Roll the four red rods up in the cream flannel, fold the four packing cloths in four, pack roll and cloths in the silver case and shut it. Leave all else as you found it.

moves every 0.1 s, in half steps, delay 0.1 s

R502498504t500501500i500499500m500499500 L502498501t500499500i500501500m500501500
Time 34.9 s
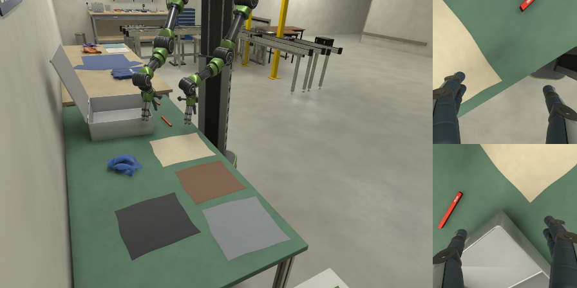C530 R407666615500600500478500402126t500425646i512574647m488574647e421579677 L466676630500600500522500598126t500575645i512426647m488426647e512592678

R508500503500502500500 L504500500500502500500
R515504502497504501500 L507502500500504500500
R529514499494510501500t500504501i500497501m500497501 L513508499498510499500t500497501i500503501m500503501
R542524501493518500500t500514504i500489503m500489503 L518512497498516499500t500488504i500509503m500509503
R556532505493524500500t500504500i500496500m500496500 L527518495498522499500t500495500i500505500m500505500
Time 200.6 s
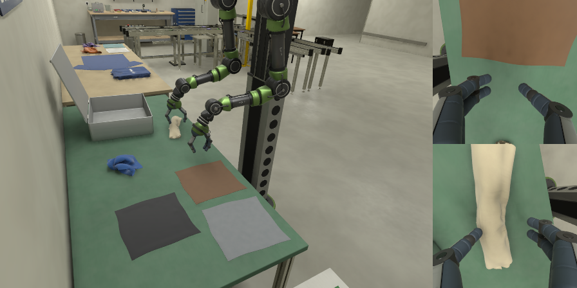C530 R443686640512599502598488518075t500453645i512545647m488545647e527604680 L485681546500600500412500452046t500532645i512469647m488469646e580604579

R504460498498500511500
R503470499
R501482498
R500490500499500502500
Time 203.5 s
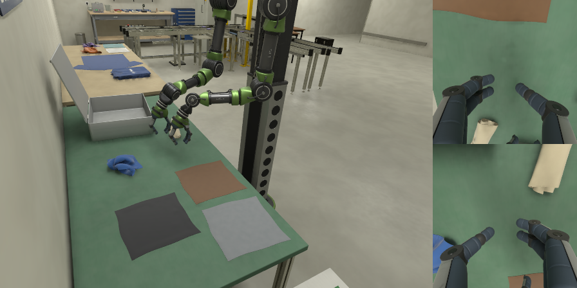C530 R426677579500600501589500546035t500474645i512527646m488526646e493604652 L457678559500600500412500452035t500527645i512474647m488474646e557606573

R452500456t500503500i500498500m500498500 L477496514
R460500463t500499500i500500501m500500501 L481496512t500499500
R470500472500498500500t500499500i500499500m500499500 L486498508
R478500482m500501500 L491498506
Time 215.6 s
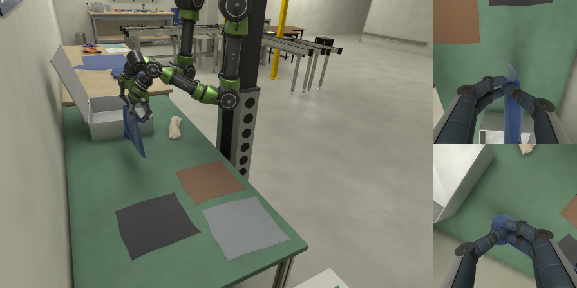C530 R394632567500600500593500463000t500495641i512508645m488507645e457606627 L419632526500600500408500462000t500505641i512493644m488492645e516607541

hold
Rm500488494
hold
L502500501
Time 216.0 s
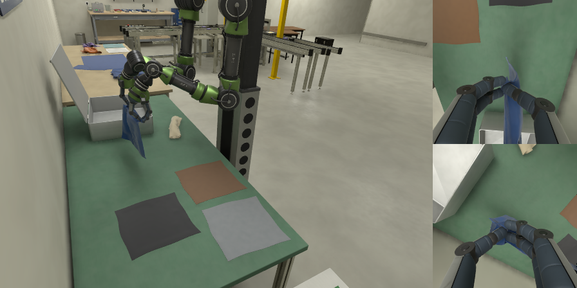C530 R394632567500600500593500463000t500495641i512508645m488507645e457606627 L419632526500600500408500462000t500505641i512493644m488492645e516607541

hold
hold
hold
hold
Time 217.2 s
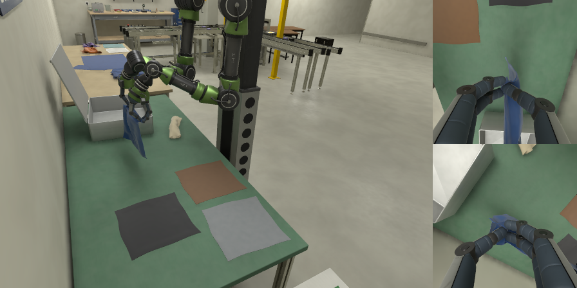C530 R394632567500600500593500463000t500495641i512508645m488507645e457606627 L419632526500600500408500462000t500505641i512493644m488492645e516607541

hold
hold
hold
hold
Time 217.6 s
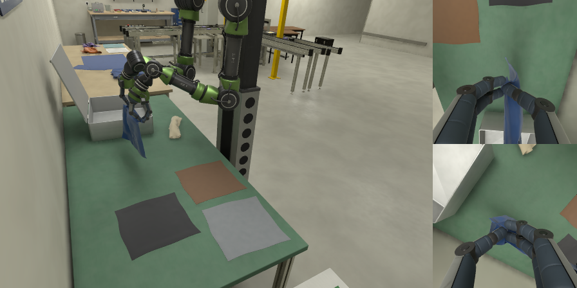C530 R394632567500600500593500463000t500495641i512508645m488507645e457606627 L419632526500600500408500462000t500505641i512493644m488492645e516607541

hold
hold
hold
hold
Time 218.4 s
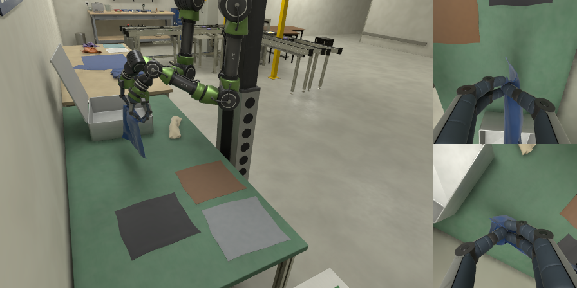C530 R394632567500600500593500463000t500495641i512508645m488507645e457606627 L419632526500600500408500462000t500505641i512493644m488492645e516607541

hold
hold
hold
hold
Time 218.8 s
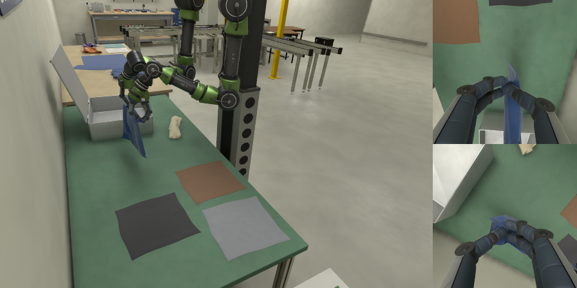C530 R394632567500600500593500463000t500495641i512508645m488507645e457606627 L419632526500600500408500462000t500505641i512493644m488492645e516607541

hold
R507500504 L507500504
R514502509 L513502506
R524506515 L521504511
R533508519499502502500 L531508515
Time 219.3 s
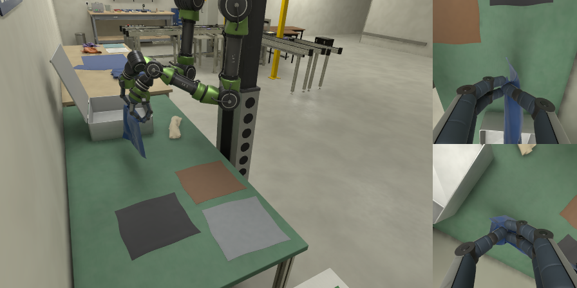C530 R396633568500600500593500463000t500495641i512508645m488507645e458606629 L421633526500600500408500462000t500505641i512493644m488492645e518607541

R542510524 L539510520
R550514529 L547514523
R555516532502502501500 L552516526
R558520532 L554520527
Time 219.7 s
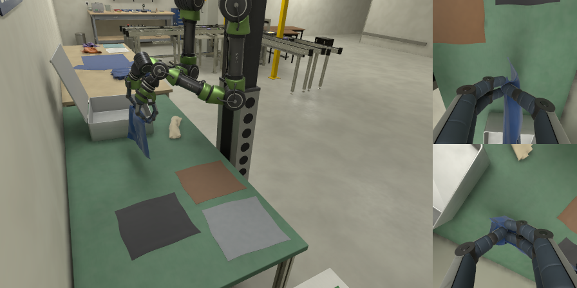C530 R403635572500600500593500462000t500495641i512508645m488507645e463607635 L427635530500600500408500462000t500505641i512493644m488492645e526606541

R558522532500504500500 L554522527
R556524531 L552524526
R550524529 L549524524
R545524526501502498500 L541526521
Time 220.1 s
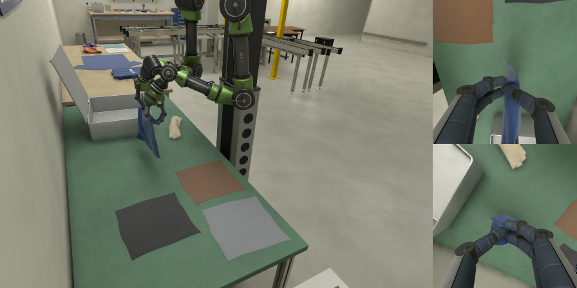C530 R412639577499600500592500461000t500495641i512508645m488507645e467606644 L436639534500600500408500462000t500505641i512493644m488492645e536605540

R535526520 L533526516
R525526513 L523526512
R514528509 L513528506
R507532504 L506530502
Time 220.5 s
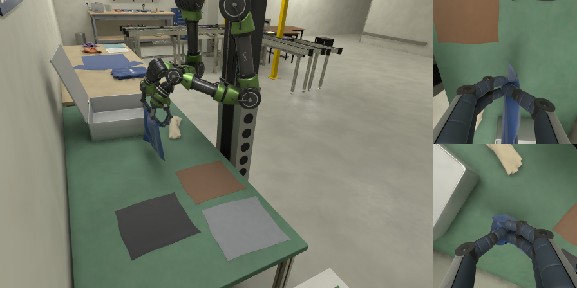C530 R417643579500600500592500460000t500495641i512508645m488507645e469606649 L440644537500600500408500462000t500505641i512493644m488492645e541603539

R502536501 L500534500
R498538499 L498538499
R496538500 L497538498
R494538498 L495540497
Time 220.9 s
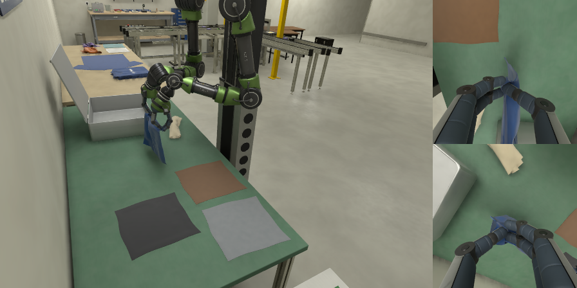C530 R417650579500600500592500460000t500495641i512508645m488507645e470606649 L440650536500600500408500462000t500505641i512493644m488492645e542603539

R490538496 L492538495
R484536492 L486536491
R475536487 L477536488
R467536484 L468536482
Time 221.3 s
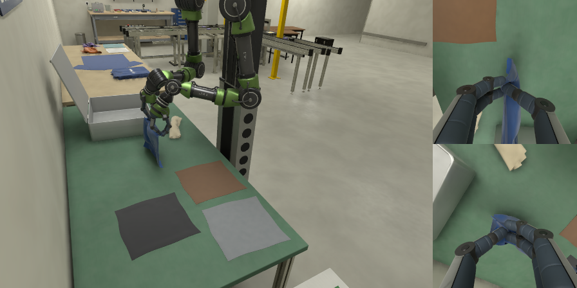C530 R414656578500600500592500460000t500495641i512508645m488507645e469606648 L438656535500600500408500462000t500505641i512493644m488492645e540604540

R461536480 L460536477
R456536477 L455536474
R452534475 L450534474
R450532474 L450532474
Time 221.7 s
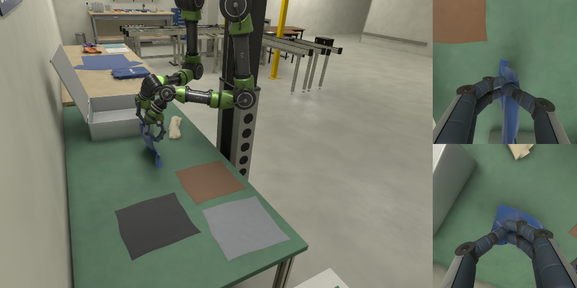C530 R407662574500600500592500460000t500495641i512508645m488507645e466606642 L430662531500600500408500462000t500505641i512493644m488492645e533605541

R449530475 L452530475
R451526476 L452526475
R454524476 L454524476
R454524476 L454522476
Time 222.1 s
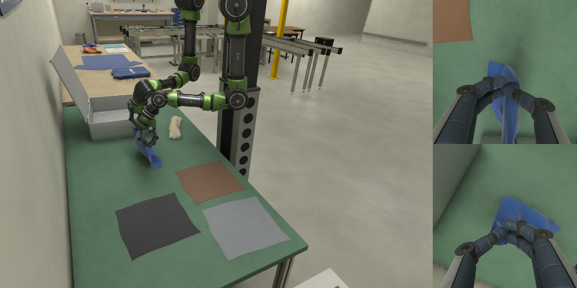C530 R399667570501600500592500460000t500495641i512508645m488507645e462606634 L422667527500600500408500462000t500505641i512493644m488492645e524606541

R452522475 L455522474
R450522474 L450522474
R449522472 L449522472
R448522474 L447522471
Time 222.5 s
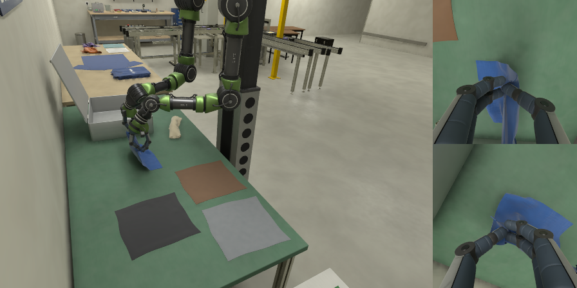C530 R390671565500600500592500460000t500495641i512508645m488507645e457606627 L414671522500600500408500462000t500505641i512493644m488492645e515607540

R448520474 L449520472
R449518472 L450518471
R452516475 L453516473
R456514477 L456514477
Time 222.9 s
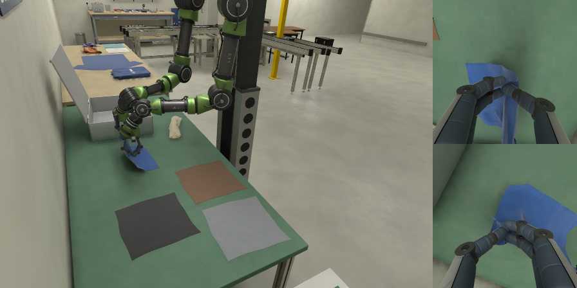C530 R381675560500600500592500460000t500495641i512508645m488507645e450604620 L405675517500600500408500462000t500505641i512493644m488492645e505606539

R462512481 L462512481
R469510485 L468510482
R476506490 L478506486
R485504493 L484504492
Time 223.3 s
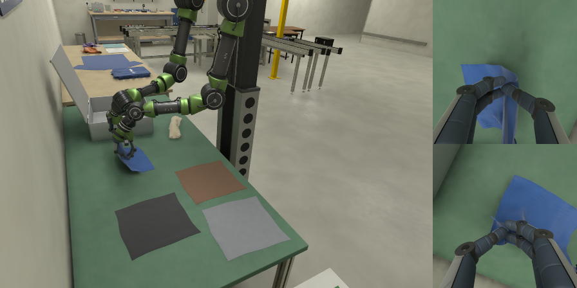C530 R375677557500600500592500460000t500495641i512508645m488507645e445602615 L399677514500600500408500462000t500505641i512493644m488492645e498605537

R492502497 L493502496
R498500499
hold
hold
hold
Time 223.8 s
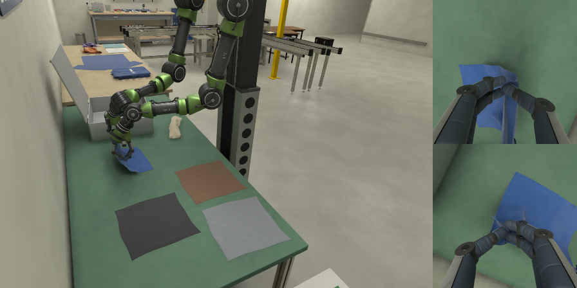C530 R374677556500600500592500460000t500495641i512508645m488507645e444601614 L398677513500600500408500462000t500505641i512493644m488492645e497604537

R503502502 L505502503
R507506504 L508504505
R512510507 L516510508500498500500
R518516509500502500500 L520514510
R521520511 L528520513500496500500
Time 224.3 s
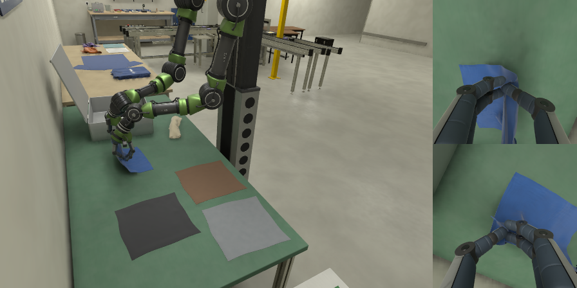C530 R375679557500600500592500460000t500495641i512508645m488507645e445602615 L399679514500600500408500461000t500505641i512493644m488492645e499605537

R526524512 L531524515
R526524512499502502500 L531524515500496500500
R526522512 L531524515500496500500
R525522513500502500500 L531524515
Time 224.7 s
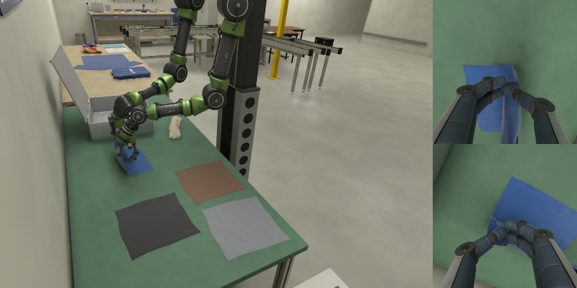C530 R379683558500600500591500459000t500495641i512508645m488507645e447603617 L403683516500600500409500459000t500505641i512493644m488492645e503605538

R526522514500502500500 L533522516499496502500
R528522513500504500500 L532522518
R528522513 L534522517500496500500
R529522514500504500500 L534520517
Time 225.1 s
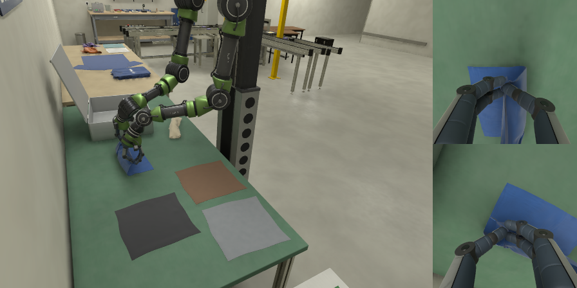C530 R383686560500600500591500458000t500495641i512508645m488507645e450603619 L409687519500600500409500458000t500505641i512493644m488492645e507606539

R528522515 L534522517
R528520513500502500500 L532520518500498500500
R524520510500502500500 L528520515500496500500
R521520511500504500500 L526520514
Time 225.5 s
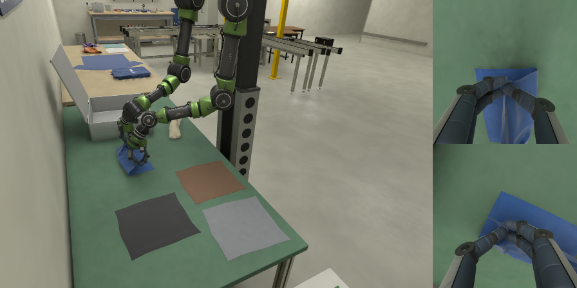C530 R388690563500600500590500456000t500495641i512508645m488507645e452604620 L414690522500600500410500456000t500505641i512493644m488492645e511606540

R520520513 L523520512
R519520512 L521520511500498500500
R520520510500502500500 L521520511
R516516508 L518518509500498500500
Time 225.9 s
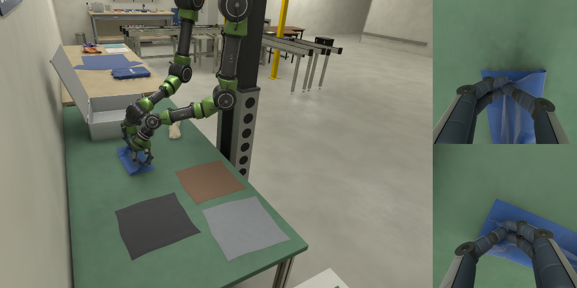C530 R391694564500600500589500455000t500495641i512508645m488507645e453605622 L417694524500600500411500455000t500505641i512493644m488492645e513606540

R513512506500502500500 L515514507
hold
hold
hold
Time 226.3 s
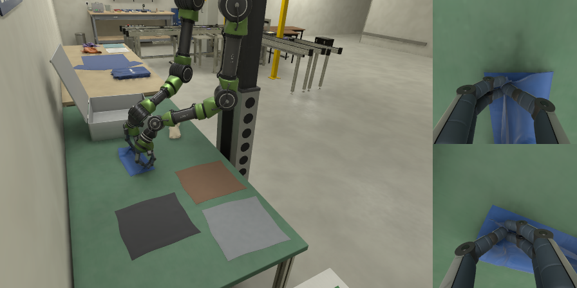C530 R393696565500600500589500454000t500495641i512508645m488507645e453605622 L419696525500600500411500454000t500505641i512493644m488492645e514607540

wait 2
R499500502t500509495i500490495m500490495 L503498502t500491496i500508496m500509496
R498500503t500497500i500501499m500501499 L505500503t500503500i500498499m500499499
R495502504t500484503i500513501m500514501 L507500504t500516504i500486502m500487502
R494502506t500479504i500517502m500518502 L508500505t500521504i500482502m500483502
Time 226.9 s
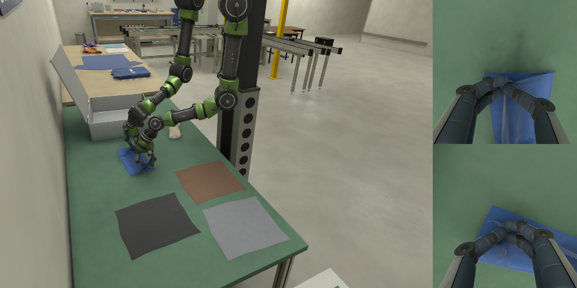C530 R392696565500600500589500454000t500492642i512510645m488509645e453605622 L420696525500600500411500454001t500508642i512490644m488490645e515607540

R494502506t500481504i500516502m500517502 L508500505t500519503i500484502m500484502
R495500504t500490502i500509501 L508500505t500510501i500491501m500491501
R495500504m500504500 L507500504
R495500504 L508500503
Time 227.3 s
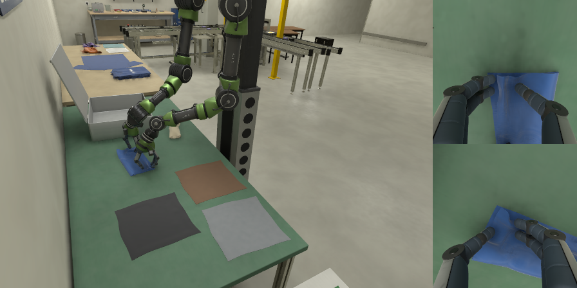C530 R391697566500600500589500454033t500474646i512525647m488525647e453604622 L421696526500600500411500454034t500526645i512475646m488475647e516607541

R495500504 L510500504
R495500504 L510500504
R495498504 L508500505
R495498504 L507500504
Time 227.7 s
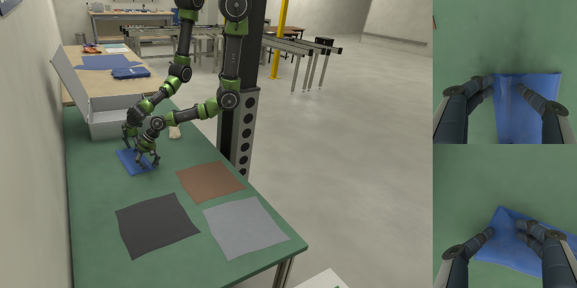C530 R390697567500600500589500454034t500474646i512525647m488525646e452604621 L422697526500600500411500454034t500526645i512475646m488475647e517607541

R495498504 L507498504
R495498504 L507498504
R494492506 L508490503
R494482506 L507482500
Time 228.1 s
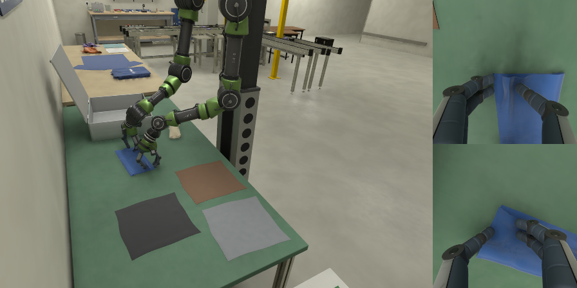C530 R389696567500600500589500454034t500474646i512525647m488525646e452604622 L423696527500600500411500454034t500526645i512475646m488475647e518607541

R491470506 L508470498
R487458509 L509460496
R485450509 L509452496
R486450510 L509448496
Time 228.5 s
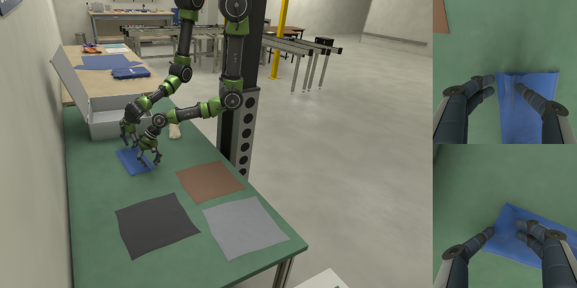C530 R387690568500600500589500454034t500474646i512525647m488525646e453605624 L424690526500600500411500454034t500526645i512475646m488475647e521606541

R490458508 L508456498
R491468506 L506466499
R495480504 L503480499
hold
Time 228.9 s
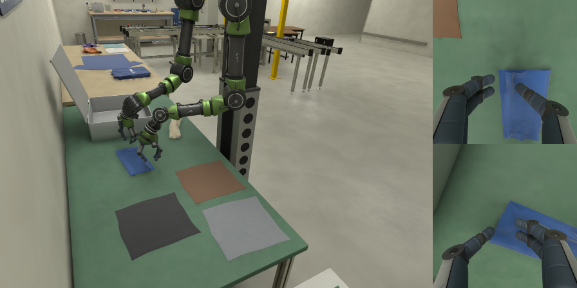C530 R385685569500600500589500454034t500474646i512525647m488525646e454605625 L425684526500600500411500454034t500526645i512475646m488475647e524606541

hold
R502498501
R502498501
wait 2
R501498503
R500498504 B500501500
R498498506 B500503500
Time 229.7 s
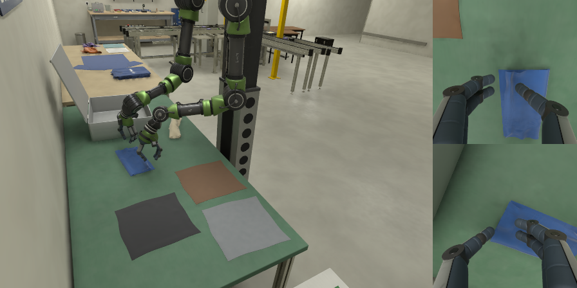C530 R385684569500600500589500454034t500474646i512525647m488525646e454605625 L425684525500600500411500454034t500526645i512475646m488475647e524606541

R498500506 B500503500
R498500506 B500504500
R497500508 B500504500
R497498512 B500505500
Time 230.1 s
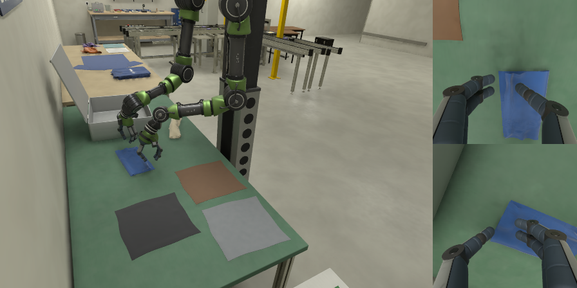C530 R385684569500600500589500454034t500474646i512525647m488525646e455605624 L426684524500600500411500454034t500526645i512475646m488475647e525606540

R496498514 B500505500
R495498516 B500506500
R492498516 B500507500
R492498516 B500508500
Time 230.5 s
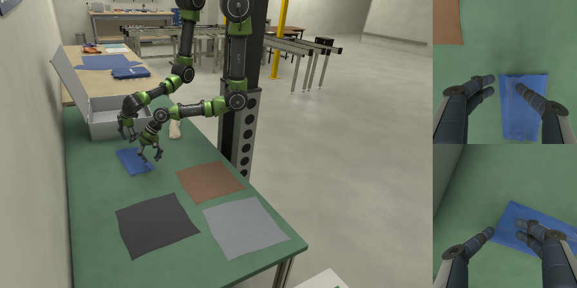C530 R385684569500600500589500454034t500474646i512525647m488525646e456605623 L427684522500600500411500454034t500526645i512475646m488475647e526606537

R491498518 B500508500
R491498518 B500509500
R491500522 B500510500
R490500524 B500510500
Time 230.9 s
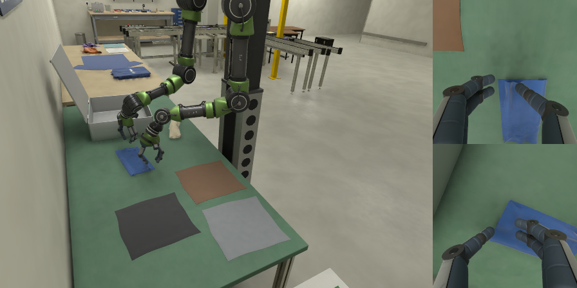C530 R385684569500600500589500454034t500474646i512525647m488525646e459606621 L429684519500600500411500454034t500526645i512475646m488475647e528606534

R490500524 B500510500
R488498526 B500511500
R487498528 B500512500
R487498528 B500512500
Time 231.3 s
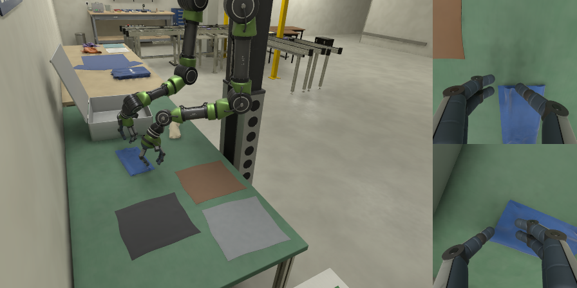C530 R385684569500600500589500454034t500474646i512525647m488525646e461606618 L431684515500600500411500454034t500526645i512475646m488475647e530606530

R486498529 B500512500
R486498529 B500513500
R485500531 B500514500
R485500531 B500514499
